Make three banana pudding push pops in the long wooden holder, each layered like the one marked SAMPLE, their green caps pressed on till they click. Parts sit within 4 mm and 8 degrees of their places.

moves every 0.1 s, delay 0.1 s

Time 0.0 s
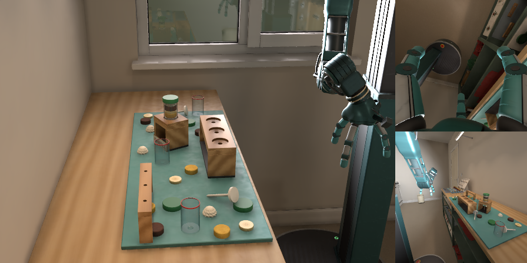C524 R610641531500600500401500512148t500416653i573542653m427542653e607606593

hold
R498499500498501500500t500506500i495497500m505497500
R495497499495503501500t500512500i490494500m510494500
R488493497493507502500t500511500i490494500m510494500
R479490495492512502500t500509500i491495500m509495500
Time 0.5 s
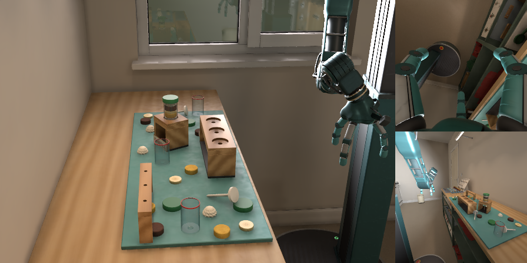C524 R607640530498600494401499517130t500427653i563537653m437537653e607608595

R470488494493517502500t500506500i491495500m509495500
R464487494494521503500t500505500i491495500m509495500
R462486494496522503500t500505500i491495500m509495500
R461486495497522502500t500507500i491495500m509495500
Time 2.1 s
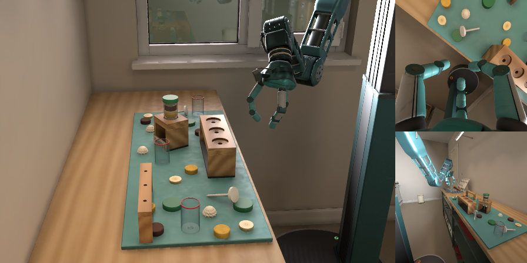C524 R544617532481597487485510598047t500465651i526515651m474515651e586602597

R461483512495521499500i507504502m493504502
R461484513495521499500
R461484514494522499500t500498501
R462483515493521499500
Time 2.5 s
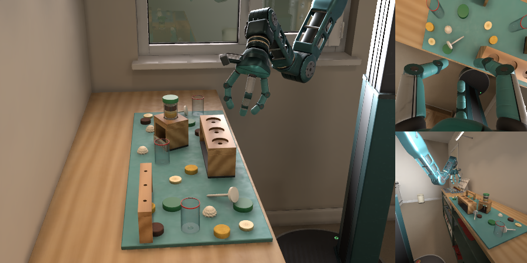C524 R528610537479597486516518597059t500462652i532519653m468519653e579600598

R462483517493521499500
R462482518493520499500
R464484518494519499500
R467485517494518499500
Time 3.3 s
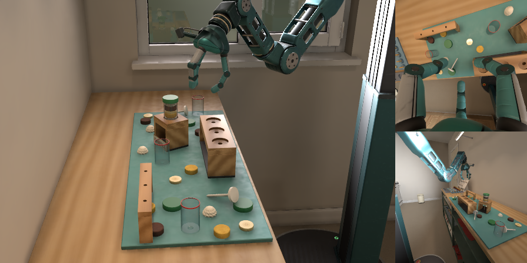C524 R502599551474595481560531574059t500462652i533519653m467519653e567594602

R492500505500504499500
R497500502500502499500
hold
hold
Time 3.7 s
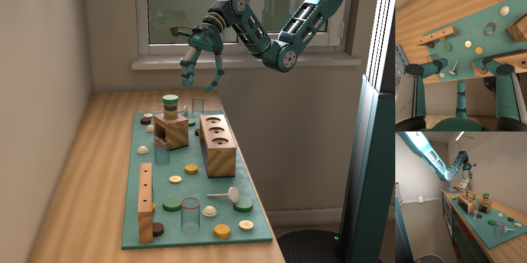C524 R500598552475595482563530571059t500462652i533519653m467519653e566593602

hold
B497500505
B489500516
B479499533
R504499498 B469499548
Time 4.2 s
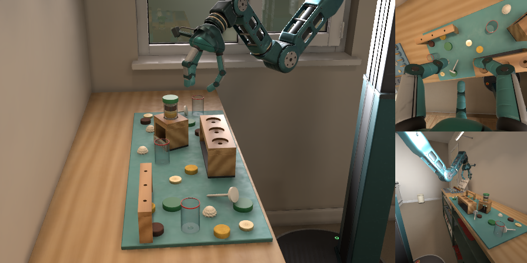C524 R504599548476595481561530573059t500462652i533519653m467519653e572593599

B461498560
R506498498 B455497568
B452497574
B452497573
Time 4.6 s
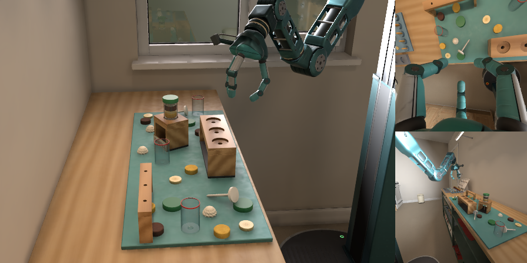C524 R539599524479595477547530583059t500462652i533519653m467519653e598593586

B455497569
B460497562
B468498549
R497500500 B477499533
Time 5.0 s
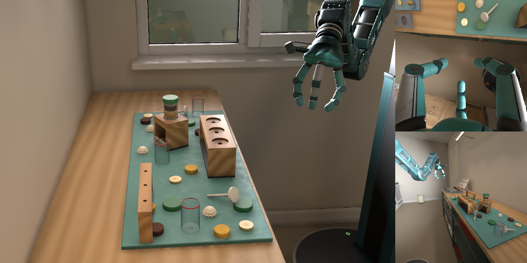C524 R581598507484595473530530591059t500462652i533519653m467519653e624593579

B488499516
R494501501 B499500509
R494502501 B510500514
R496502500 B520500529
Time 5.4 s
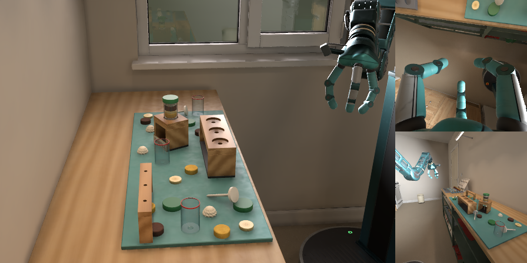C524 R591598504485595472525531592059t500462652i533519653m467519653e628593578

B530501545
R500501497 B538502559
B545503568
R500501498 B550503573
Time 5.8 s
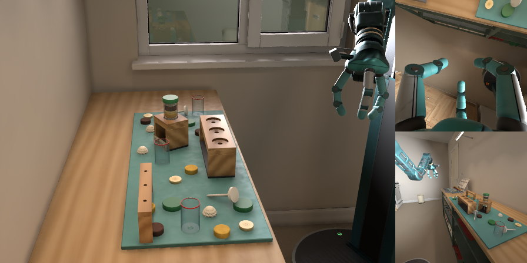C524 R597598489489595471513531594059t500462652i533519653m467519653e624593565

B552503576
R500501499 B552504577
B551504576
B548503570
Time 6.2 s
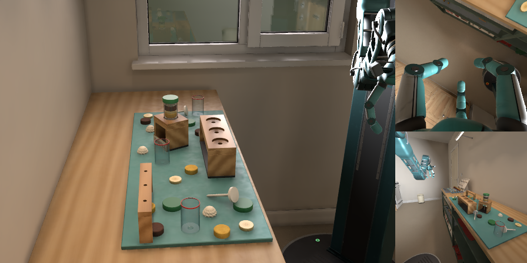C524 R612599465496595469492530595059t500462652i533519653m467519653e622593546

B542502560
B534502550
R500499502 B526501538
R500498503 B516501522
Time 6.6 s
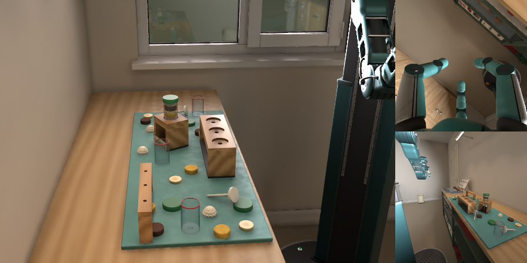C524 R626599449501595469476530592059t500462652i533519653m467519653e623593532

R500498503
R499498503 B502500493
B503500480
B507500467
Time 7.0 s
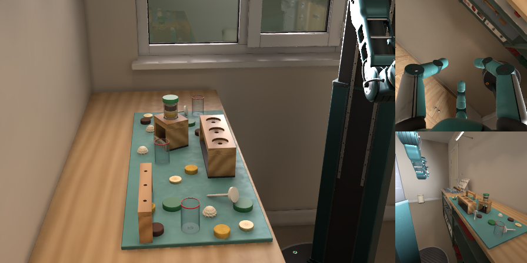C524 R626598447501595469475530592059t500462652i533519653m467519653e620593530

R497501498 B510500456
R496502497 B512500446
B514500438
B516499430
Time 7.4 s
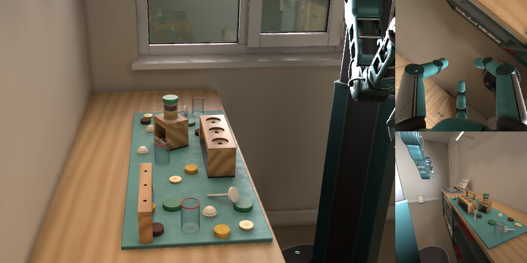C524 R602599446497595469487530594059t500462652i533519653m467519653e606593530

R500499502 B517499424
B517499420
B518499418
R499500500 B519499417
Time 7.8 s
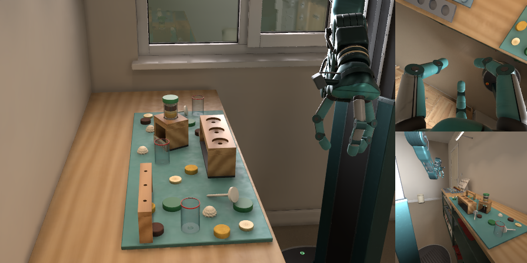C524 R563599453491595470508530595059t500462652i533519653m467519653e584593533

B519499419
B518499422
B516499427
B514499434
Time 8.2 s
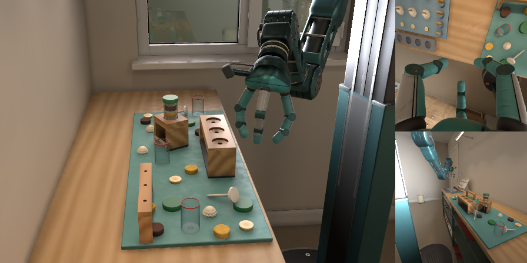C524 R524599468484595473529530591059t500462652i533519653m467519653e563593541

R502499500 B513499443
B511500454
B508500465
R501500499 B505500477
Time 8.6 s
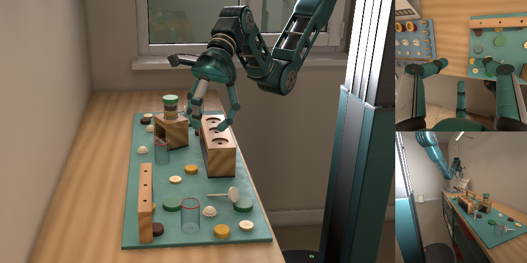C524 R500599483480595476543530585059t500462652i533519653m467519653e552593549

B503500489
R503499499
hold
hold
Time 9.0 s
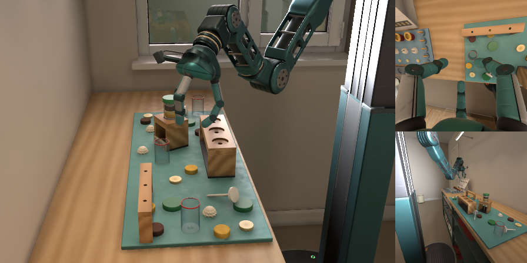C524 R496598486480595477546530584059t500462652i533519653m467519653e550593550

hold
hold
R497514499504500497500
R496530497508500494500
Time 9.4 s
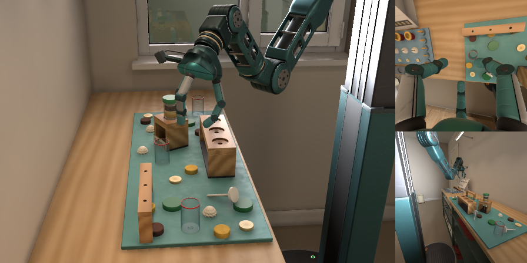C524 R496599486480595477546530584059t500462652i533519653m467519653e550593549

R495548495509500492500
R494559494509500492500
R496567497509500492500
R499566500507500493500
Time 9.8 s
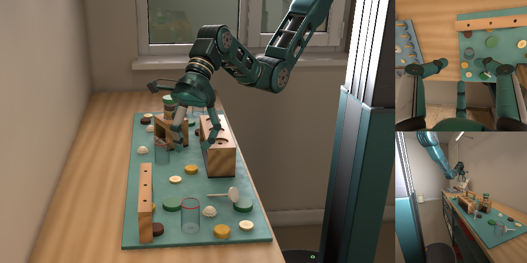C524 R494620484491599490548513587059t500462652i533519653m467519653e550592549

R502561503506500495500
R504553505504500496500
R504541505503500498500
R503529504502500499500
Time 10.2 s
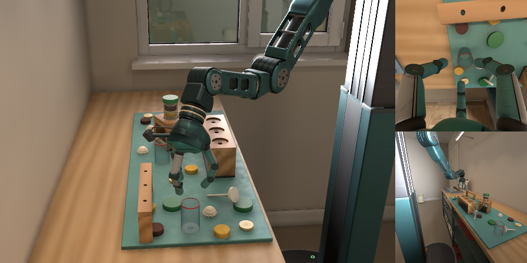C524 R496644486500600499549501587059t500462652i533519653m467519653e550593549

R502514502
R501505501
R500500500
hold
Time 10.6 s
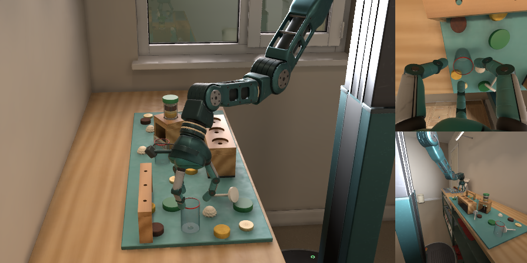C524 R496650486500600500549500587059t500462652i533519653m467519653e551593549

hold
hold
R501509502
R501518503
R502525504
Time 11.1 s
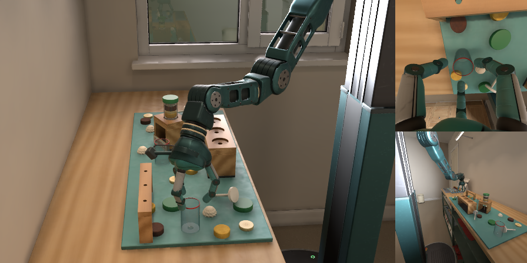C524 R497653487500600500549500587059t500462652i533519653m467519653e551594550

R500524502
R500521501500501500500
R500515500
R500508500
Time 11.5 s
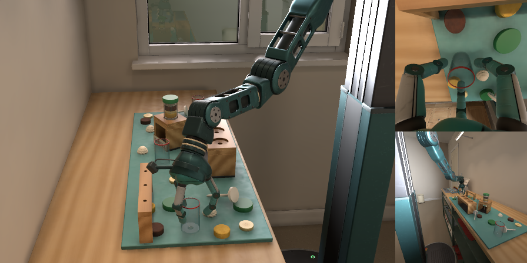C524 R497662488500600500549500587059t500462652i533519653m467519653e551593550

hold
R500500500
Rt500503500i497498500m503498500
Rt500508500i492496500m508496500
Rt500512500i490494500m510494500
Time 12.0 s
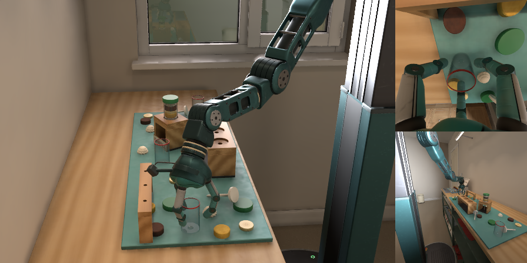C524 R497663488500600500549500587056t500463652i531518653m469518653e551593550

Rt500503499i496498499m504498499
Rt500505498i492496497m507496497
Rt500509496i487493494m512493494
Rt500511497i487492495m513492495
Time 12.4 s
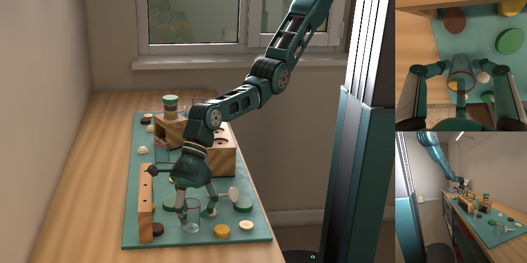C524 R497663488500600500549500587044t500469652i526515652m474515652e551593550

Rt500510497
hold
hold
R499494502
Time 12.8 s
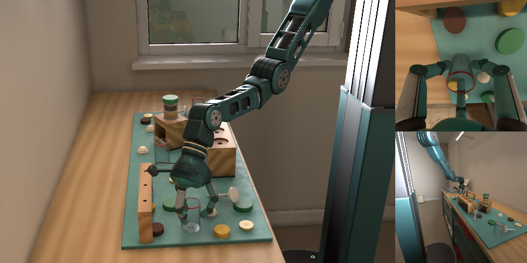C524 R497663488500600500549500587043t500469652i526515652m475515652e551593550

R498487507501500501500
R495480521502501502500
R493476535504502503500
R495474548505503503500
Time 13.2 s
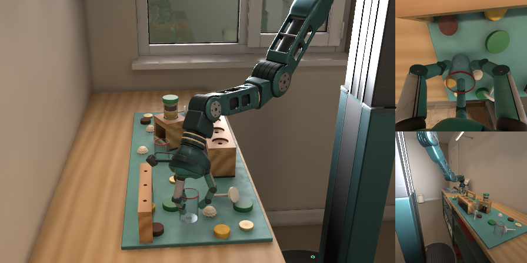C524 R495656495497600503550499586043t500469652i526515652m475515652e553598555

R498473556506505503500
R504473561506506503500
R509473561506506502500
R515474561507507502500
